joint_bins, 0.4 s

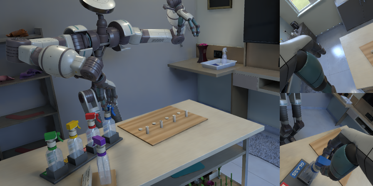R joints 123 66 -115 94 132 -77 -91, 606 -381 205, -2 -2 -100, -33 94 -2, 17, tips 21 37 153, 34 74 154, 9 75 154. L joints 77 70 -20 128 77 -103 43, 544 365 469, 0 0 -100, -100 0 0, 119, tips 21 14 152, 30 -130 154, 6 -130 154. Torso joints 508. Base. Camera 1637 -1059 656, -72 63 -31, 68 73 -9

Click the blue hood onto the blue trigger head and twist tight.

129 143 130 141 118 159 178 5 128 128 128 128 128 128 128 128 128 128 128 128 128 128 128 128 255 128 128 128 128 128 128 128 128 128 128 128 128 128
